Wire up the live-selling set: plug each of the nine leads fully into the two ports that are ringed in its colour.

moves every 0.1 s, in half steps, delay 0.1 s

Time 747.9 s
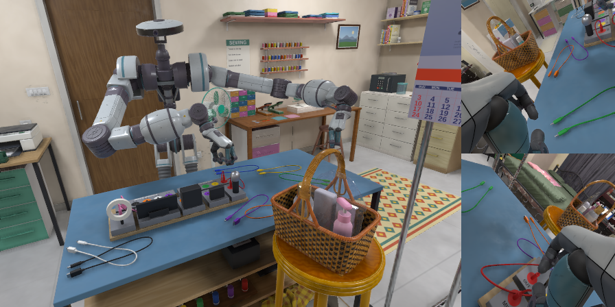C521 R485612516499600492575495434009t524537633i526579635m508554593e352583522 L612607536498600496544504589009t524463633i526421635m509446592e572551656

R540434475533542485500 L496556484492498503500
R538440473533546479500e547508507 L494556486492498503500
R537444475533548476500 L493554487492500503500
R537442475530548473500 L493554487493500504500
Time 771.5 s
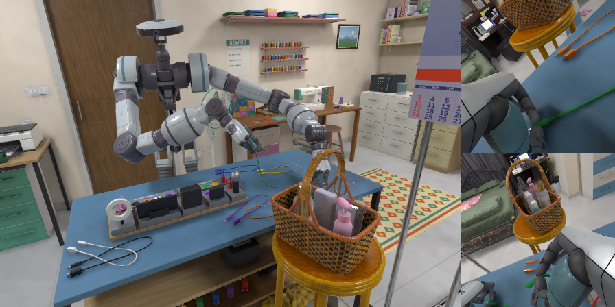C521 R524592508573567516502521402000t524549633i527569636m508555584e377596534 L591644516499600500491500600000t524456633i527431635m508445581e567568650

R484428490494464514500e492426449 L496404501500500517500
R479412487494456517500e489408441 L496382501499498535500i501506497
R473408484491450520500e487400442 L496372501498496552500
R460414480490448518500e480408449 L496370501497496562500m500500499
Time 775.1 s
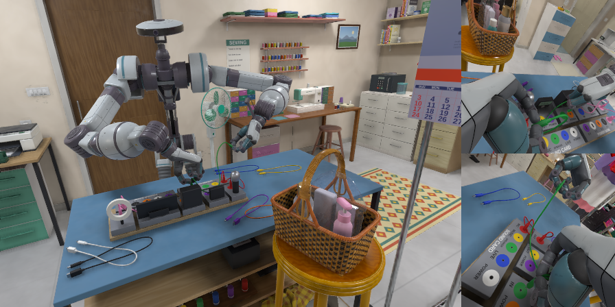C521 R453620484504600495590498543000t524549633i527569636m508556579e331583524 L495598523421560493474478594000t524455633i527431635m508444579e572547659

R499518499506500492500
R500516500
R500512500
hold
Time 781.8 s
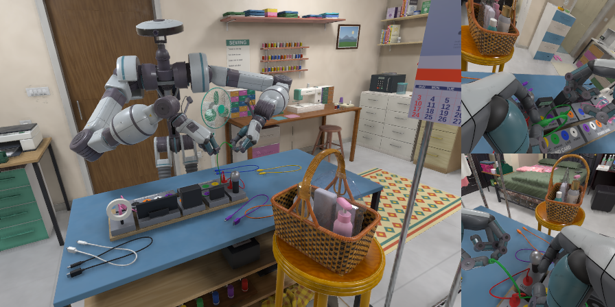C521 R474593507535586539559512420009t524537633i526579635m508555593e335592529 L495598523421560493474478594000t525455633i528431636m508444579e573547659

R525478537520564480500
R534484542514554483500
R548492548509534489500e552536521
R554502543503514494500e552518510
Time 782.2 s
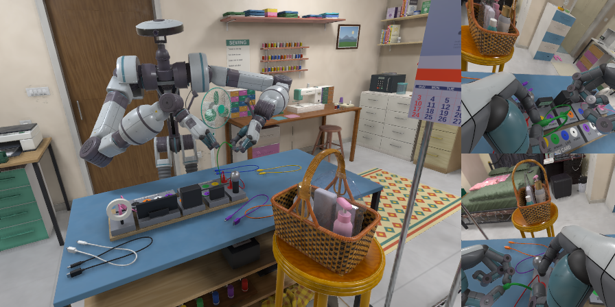C521 R479588513558576531527518405009t524537633i526579635m508555593e340600535 L495598523421560493474478594000t525455633i528431636m508444579e573547659

R544514527
R524518513
hold
R500504500
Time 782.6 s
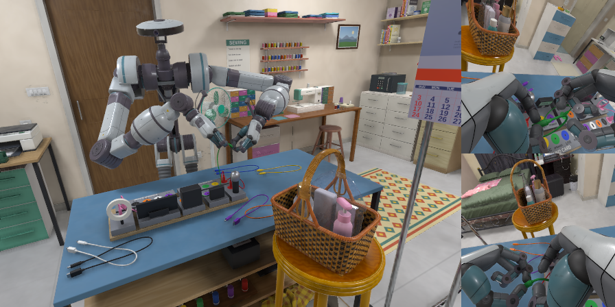C521 R488590520561574528522518404009t524537633i526579635m508555593e347604537 L495598523421560493474478594000t525455633i528431636m508444579e573547659

hold
hold
R507504501497502503500
R511506503496502507500
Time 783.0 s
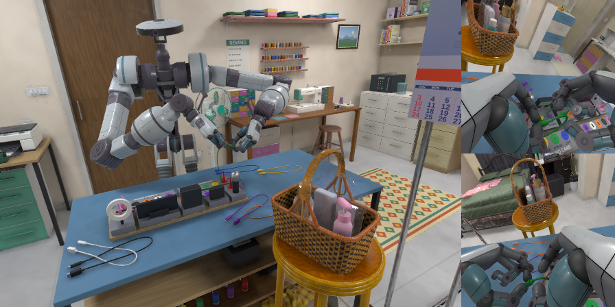C521 R488590520561574528522518404009t524537633i526579635m508555593e348604537 L495598523421560493474478594000t525455633i528431636m508444579e573547659

R514510506
R514512506499500504500
R511512506
R508506503
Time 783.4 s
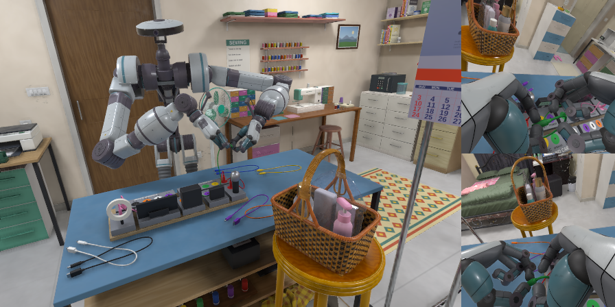C521 R490592520559576526520517404009t524537633i526579635m508555593e351603537 L495598523421560493474477594000t525455633i528431636m508444579e573547659

R504504501 L500500500
hold
Rm500499501
hold
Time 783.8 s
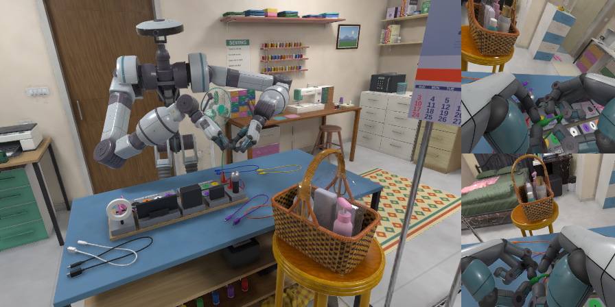C521 R491593521559577526520517404009t524537633i526579635m509554593e352604537 L495598523421560493474478594000t525455633i528431636m508444579e573547659

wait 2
Rt500504500i500496500
Rt500505500i500495500
Ri500495500m500501500
Ri500495500
Rt500502500i500495500
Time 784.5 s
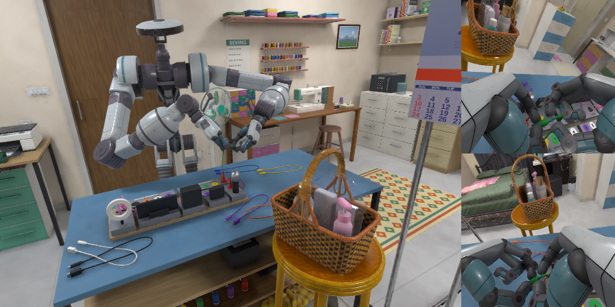C521 R491593521559577526520517404003t524541633i527575636m509554593e352604537 L495598523421560493474478594000t525455633i528431636m508444579e573547659

Rt500502500i501495500
Rt500503500i501495500 Lt502495498i500507496
Rt500504500i501495500
Rt500504500i500499499
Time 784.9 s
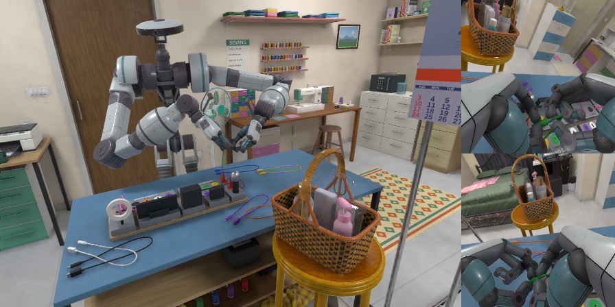C521 R491593521559577526520517404000t524544633i527570636m509555593e352604537 L495598523421560493474478594000t525455633i528431636m508444579e573547659

Rt500504500
Rt500504500
Rt500504500
Rt500504500
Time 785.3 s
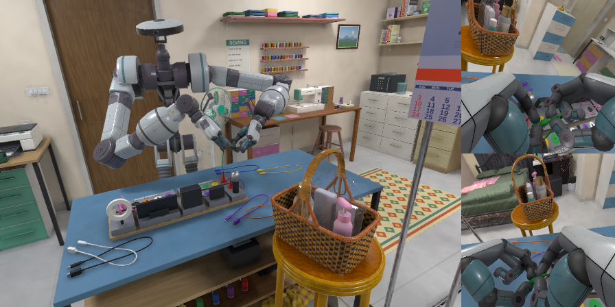C521 R491593521559577526520517404000t524548633i527570636m509555593e352604537 L495598523421560493474478594000t525455633i527431636m508444579e573547659

Rt500504500
R500502500t501501499m500500499
Rt501502498i501495498m500499497
Rm500499496
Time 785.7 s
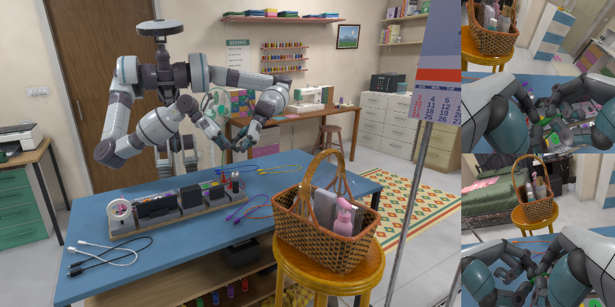C521 R491593521559577526520517404000t524550633i527571636m509555593e352604537 L495598523421560493474478594000t525455633i527431636m508444579e573547659

Rm500499496
Rm500500496
Rm500500496
hold
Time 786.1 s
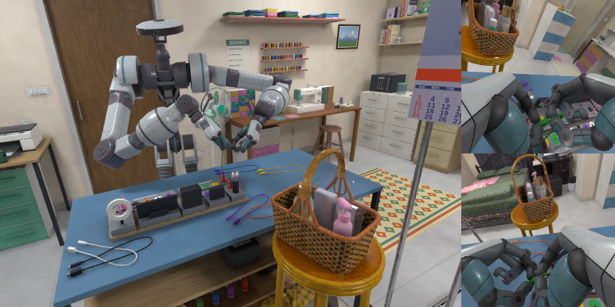C521 R491593521559577526520517404000t524549633i527570636m509554588e352604537 L495598523421560493474478594000t525455633i527431636m508444579e573547659

Lt501496499i501505497
Lt500499500i500501499
Rm500501499 Lt500501500i500499500
hold
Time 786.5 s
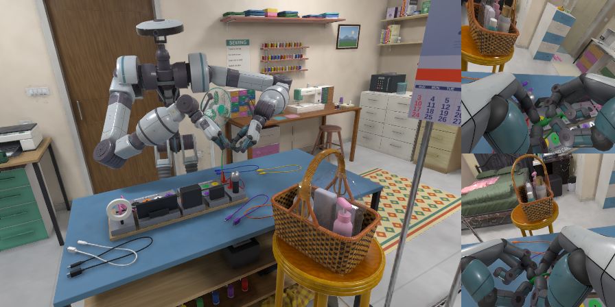C521 R491593521559577526520517404000t524549633i527570636m509554586e352604537 L495598523421560493474478594000t525455633i527431636m508444579e573547659

Lt500501500i500499500
Rt501504498i501495497m500500499 Lt500502500i500498500
Rt501505498m500500498 Lt500504500i499496500
Ri501494497m500500497 Lt500507500i499492500m500501505
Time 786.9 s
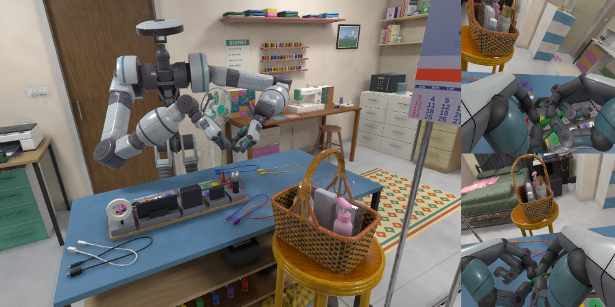C521 R491593521559577526520517404000t524549633i527570636m509555585e352604537 L495598523421560493474478594000t525457633i527429636m508444579e573547659

Rt501506497m500500497 Lm500502509
Ri501493497m500501497 Lt499503500m500501510
Rm500501497 Lm500500508
Lm500499505
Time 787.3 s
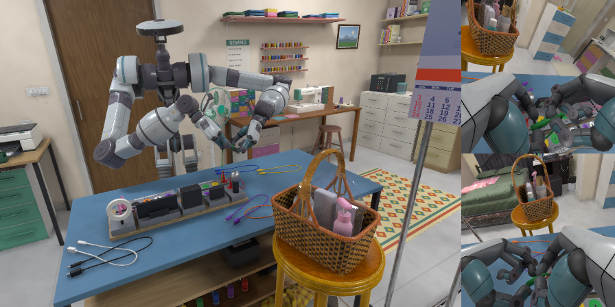C521 R491593521559577526520517404000t524549633i527569636m509555581e352604537 L495598523421560493474478594009t525463633i526422636m508446587e573547659

Lm500500503
Lm500500502
R499500499499498501500 L503500500
R493504496496492507500 L517498503
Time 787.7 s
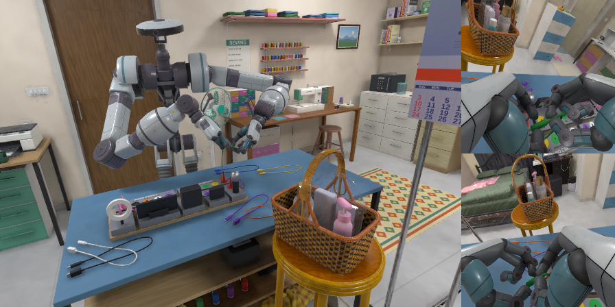C521 R491593521559577526520517404000t524549633i527569636m509556579e352604537 L495598523421560493474478594009t524463633i526421636m508446592e573547659

R483508491493484513500 L534494503500500497500
R472516483487474524500 L548480492501502490500
R463522480482466532500 L550470479501504482500
R458526477476458535500e470432450 L537462466501508465500e492564472
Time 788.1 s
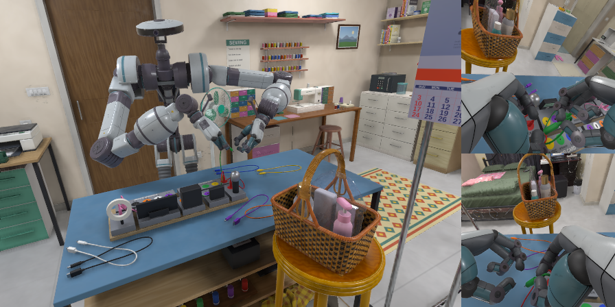C521 R488596519549583527529514405000t524549633i527569636m509556579e349599533 L501597523422562493474478594009t524463633i526421636m508446592e573542659

R452528477472454537500 L520462463503512449500e480612446
R449530477469452537500 L510462459502512439500e470634416
R448530479465452535500 L507456456500512438500e463622395
R446538480460452531500 L504462456499510436500e458604381
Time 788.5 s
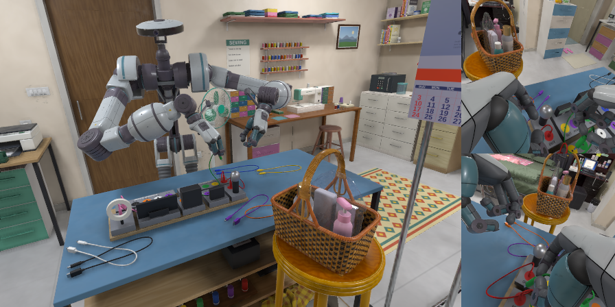C521 R477602514518596519554507416000t524549633i527569636m509556579e343586524 L508590516444583499475485596009t524463633i526421636m508446592e570559650

R448540482460454525500 L503458458499510436500e468556383
R452556483472468517500 L501464465499510442500e480516401
R459566484487484507500 L501470470497510452500
R475560491 L500482480497508466500
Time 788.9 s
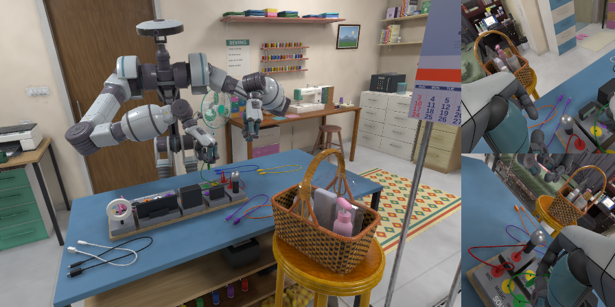C521 R466611509497600496575500434000t524549633i527569636m509556579e334579521 L511583508482598501478495597009t524463633i526421636m508446592e564572628

R490542496500500500500 L500488486497506477500
R501520501 L501494493499502487500
hold
hold
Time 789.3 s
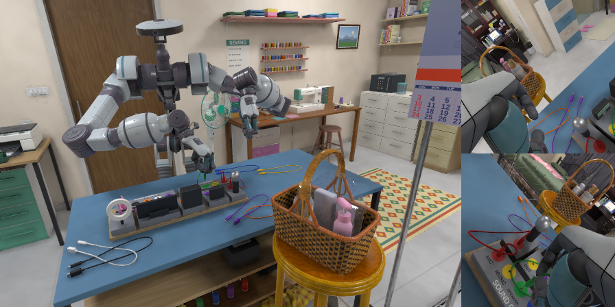C521 R463620508496600494577500436000t524549633i527569636m509556579e329582524 L512580505500600500481500598009t524463633i526421636m508446592e563571621

R500500500
hold
hold
hold
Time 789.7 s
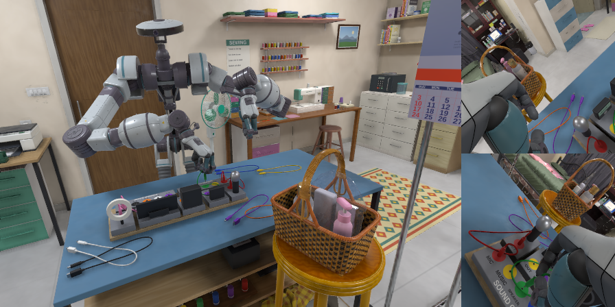C521 R463620508496600494577500436000t524549633i527569636m509556579e330583524 L512580505501600500481500598009t524463633i526421636m508446592e563571621

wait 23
R499508499496500499500
R494516497490500496500
R497520497492500497500
R506518497
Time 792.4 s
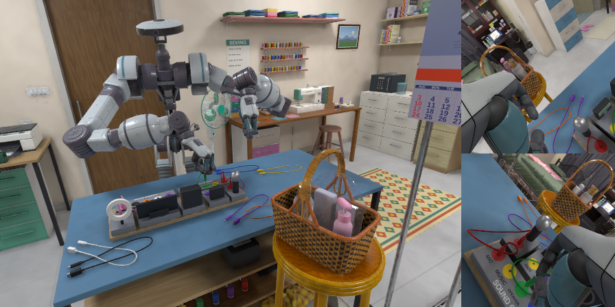C521 R463622508497600492577497436000t524549633i527569636m509556579e328584525 L512580505501600500481500598009t524463633i526421636m508446592e563571621

R518512496 L500498500
R524508493
R527500490
R524498493e523494492
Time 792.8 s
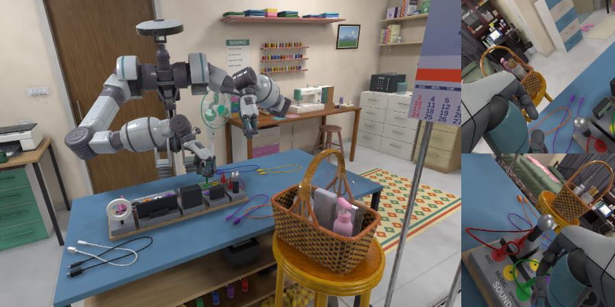C521 R465624506497599490577495436000t524549633i527569636m509556579e331585526 L512580505501600500481500598009t524463633i526421636m508446592e563571621

R507500499
R490500504
R477500508
R475498508
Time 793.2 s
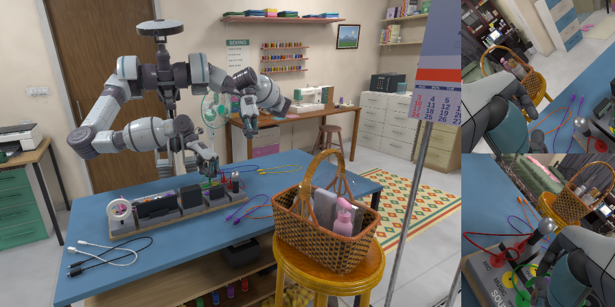C521 R467624506497599490577496436000t524549633i527569636m509556579e333585525 L512580505501600500481500598009t524463633i526421636m508446592e563571621

R477500506
R484500504
hold
hold
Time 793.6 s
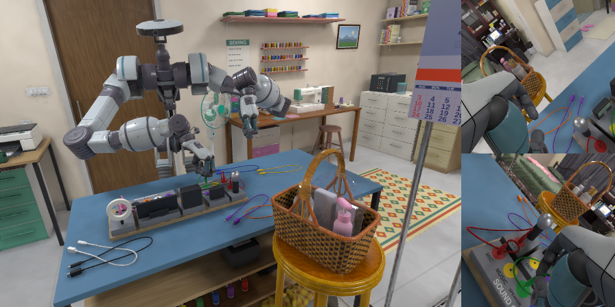C521 R463624507498599490577495436000t524549633i527569636m509556579e328585526 L512580505501600500481500598009t524463633i526421636m508446592e563571621

hold
hold
hold
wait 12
R507502499
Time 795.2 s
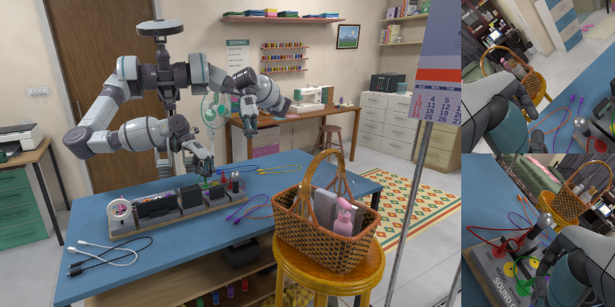C521 R463624507498599490577495436000t524549633i527569636m509556579e328585526 L512580505501600500481500598009t524463633i526421636m508446592e563571621

R514502497499500501500
R520502494
R524500493
R527500493
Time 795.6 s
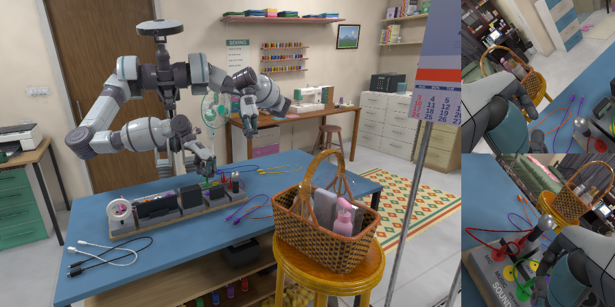C521 R465624506497599489577496436000t524549633i527569636m509556579e331585525 L512580505501600500481500598009t524463633i526421636m508446592e563571621

R525498492
R523498492
R517500494
R500502500e499494496
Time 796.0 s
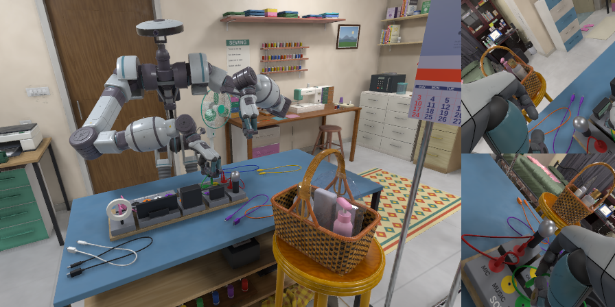C521 R471624505497599489577496436000t524549633i527569636m509556579e337585525 L512580505501600500481500598009t524463633i526421636m508446592e563571621

R484500504
R475498508
R473498507
R475500508
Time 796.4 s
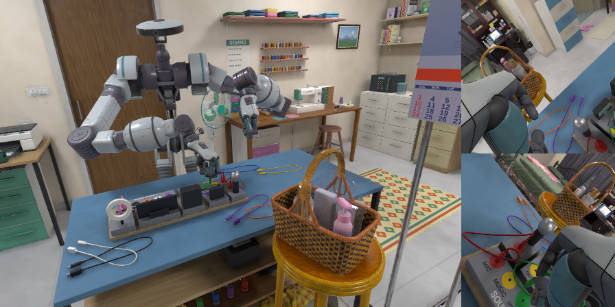C521 R467624506497599489577495436000t524549633i527569636m509556579e334585524 L512580505501600500481500598009t524463633i526421636m508446592e563571621

R476500507
R482502507
R486500506
hold
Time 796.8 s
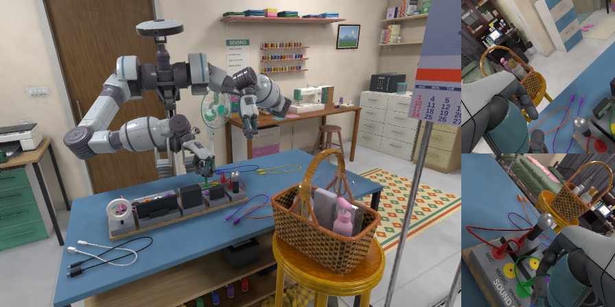C521 R463624507497599489577495436000t524549633i527569636m509556579e329585526 L512580505501600500481500598009t524463633i526421636m508446592e563571621

hold
hold
hold
hold
hold
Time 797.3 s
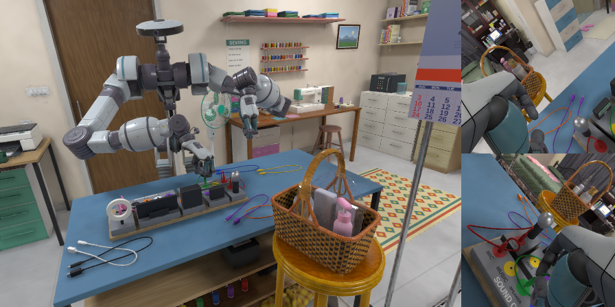C521 R462624507497599489577495436000t524549633i527569636m509556579e328585526 L512580505501600500481500598009t524463633i526421636m508446592e563571621

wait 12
R507500496
R516500493
R521500490
R523500489
R525500489
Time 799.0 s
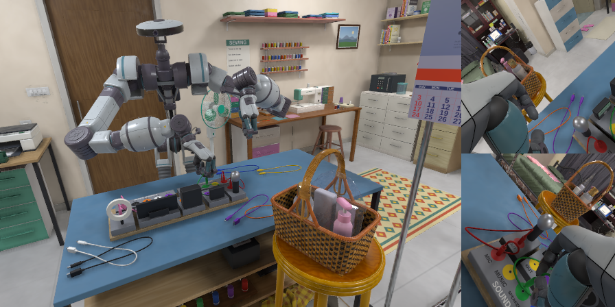C521 R465624506497599489577496436000t524549633i527569636m509556579e331585525 L512580505501600500481500598009t524463633i526421636m508446592e563571621

R524500487
R521500490
R516498493
R500500500
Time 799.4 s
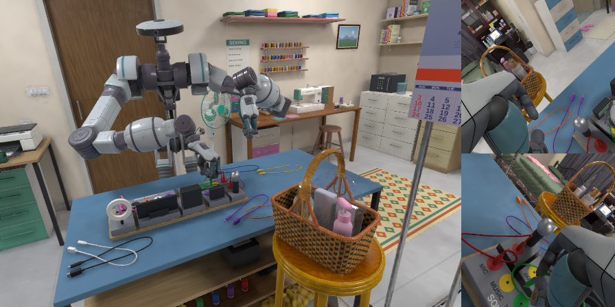C521 R470624504497599489577496436000t524549633i527569636m509556579e335585524 L512580505501600500481500598009t524463633i526421636m508446592e563571621

R484500507
R475500511e476494501
R475498511
R477498511
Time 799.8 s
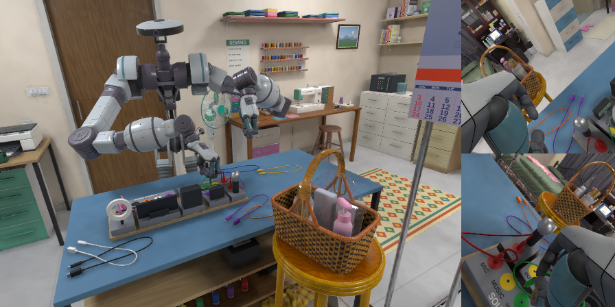C521 R468624505497599489577495436000t524549633i527569636m509556579e333585525 L512580505501600500481500598009t524463633i526421636m508446592e563571621

R477502511
R482500507
R487500507
R493500504
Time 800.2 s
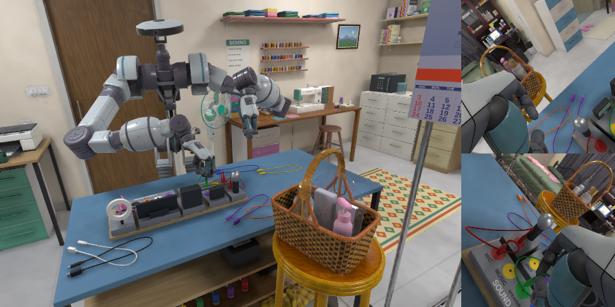C521 R463624507497599489577495436000t524549633i527569636m509556579e329585525 L512580505501600500481500598009t524463633i526421636m508446592e563571621

hold
hold
hold
hold
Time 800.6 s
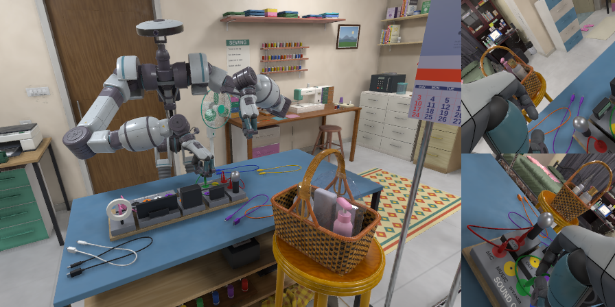C521 R462624507497599489577495436000t524549633i527569636m509556579e328585526 L512580505501600500481500598009t524463633i526421636m508446592e563571621

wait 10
R499502499
R499506499
R500508500
R500508500
hold
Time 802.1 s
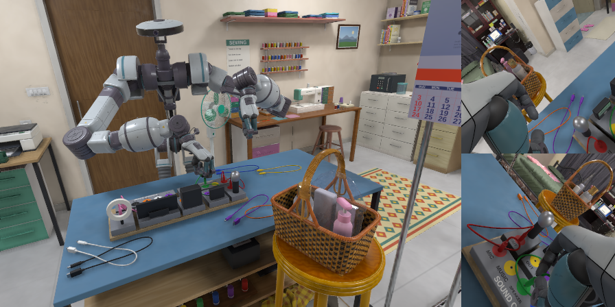C521 R462625507497599489577495436000t524549633i527569636m509556579e328585526 L512580505501600500481500598009t524463633i526421636m508446592e563571621

hold
R500502500
hold
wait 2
R500508500
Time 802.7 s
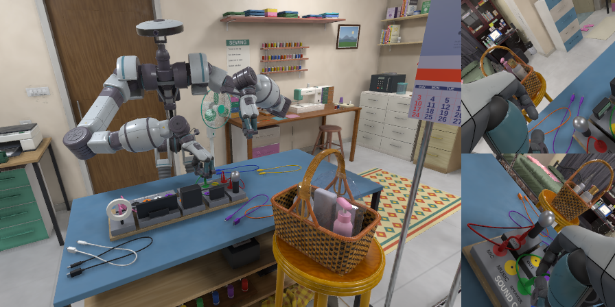C521 R462626507497599489577495436000t524549633i527569636m509556579e328585526 L512580505501600500481500598009t524463633i526421636m508446592e563571621

R500514500
R500518500
R500520500
R500520500
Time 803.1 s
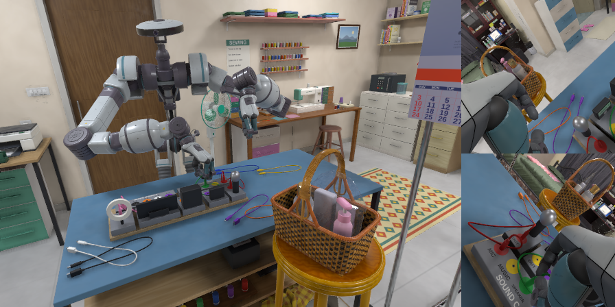C521 R462627507497599489577495436000t524549633i527569636m509556579e328586527 L512580505501600500481500598009t524463633i526421636m508446592e563571621

R500524500
R499526499
R499528499
R497528500
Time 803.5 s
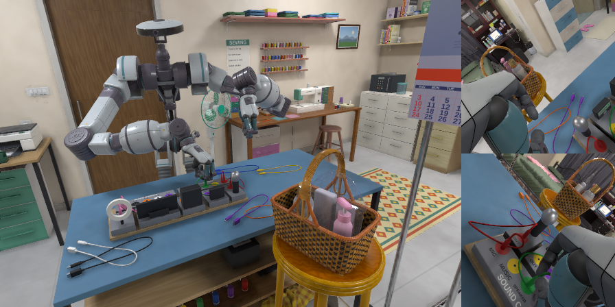C521 R463629507498599489577495436000t523548633i527569634m509556579e328587527 L512580506501600500481500598009t524463633i526421636m508446592e563571621

R497526500
R497520500
R497514500
R497508500
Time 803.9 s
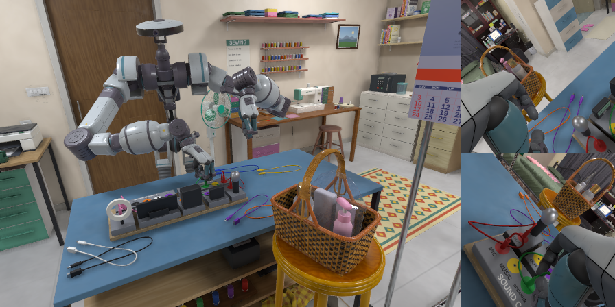C521 R463629507498599489577495436000t523548632i527569634m509556579e328587528 L511580506501600500481500598009t524463633i526421636m508446592e563571621

R497502500
R499502501
hold
hold
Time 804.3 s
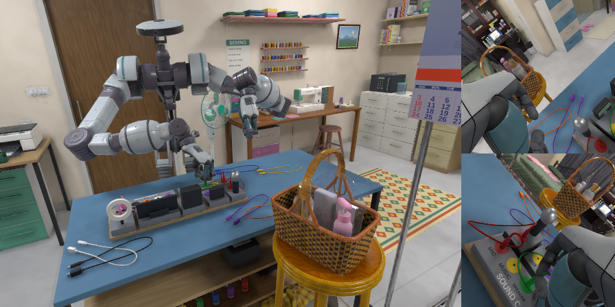C521 R462628507497599489577495436000t523548633i527569635m509556579e328587527 L512580505501600500481500598009t524463633i526421636m508446592e563571621

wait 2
R500502500
R500500500e500490494
R500496500e500490494
R500490500
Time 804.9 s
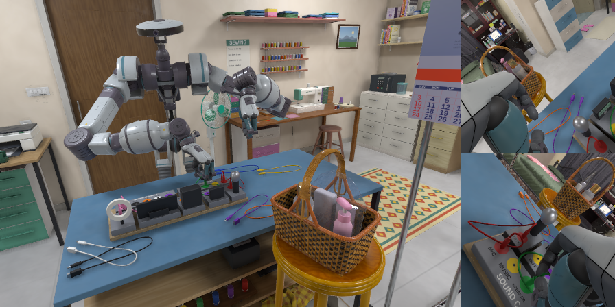C521 R462628507497599489577495436000t523548633i527569635m509556579e328587527 L512580505501600500481500598009t524463633i526421636m508446592e563571621

R500486500t501505498i501496498
R500482500t501504499i500498499
R500484500t501504498m500499502
R501486501
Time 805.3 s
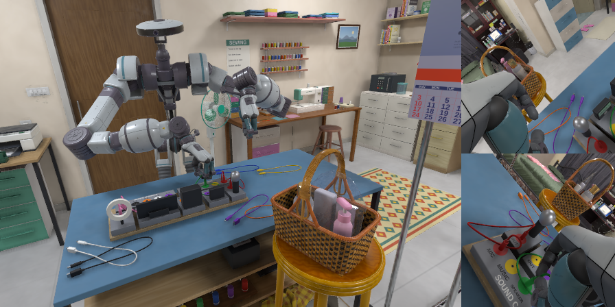C521 R462626507497599489577495436000t523548634i527568636m509556579e328585526 L512580505501600500481500598009t524463633i526421636m508446592e563571621

R501494501i501497498m500499503
R500496500
hold
hold
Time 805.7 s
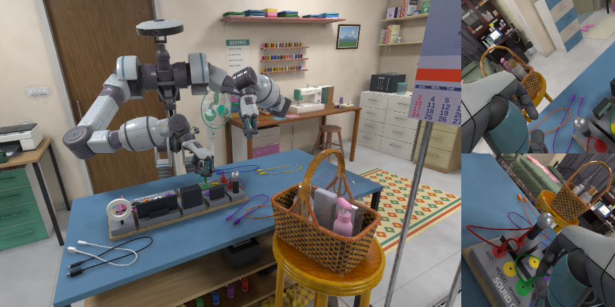C521 R462624507497599489577495436000t524549634i528569635m509555582e328585526 L512580505501600500481500598009t524463633i526421636m508446592e563571621

hold
R500504500501500504500
R503508497
R513506493501500504500
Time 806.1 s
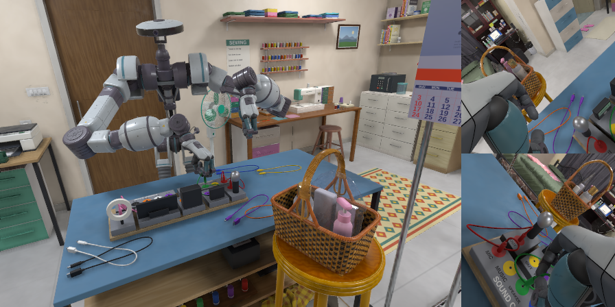C521 R462624507495599489577497436000t524549634i528569635m509555582e328584525 L512580505501600500481500598009t524463633i526421636m508446592e563571621

R520504489
R525500486
R525500483
R525500483
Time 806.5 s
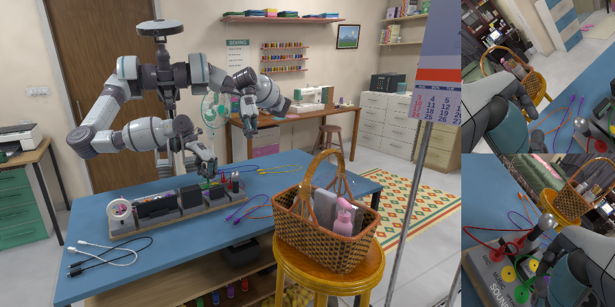C521 R466625505494599490577498436000t524549634i528569635m509555582e333584524 L512580505501600500481500598009t524463633i526421636m508446592e563571621

R523500486
R508500494
R492500503
R480500511
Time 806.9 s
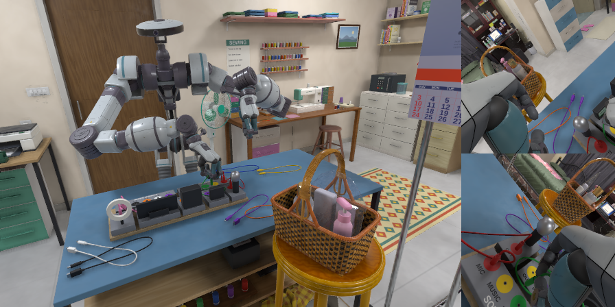C521 R469625503494599490577498436000t524549634i528569635m509555582e337584524 L512580505501600500481500598009t524463633i526421636m508446592e563571621

R476500516
R475500517e475496503
R476500516
R482500513
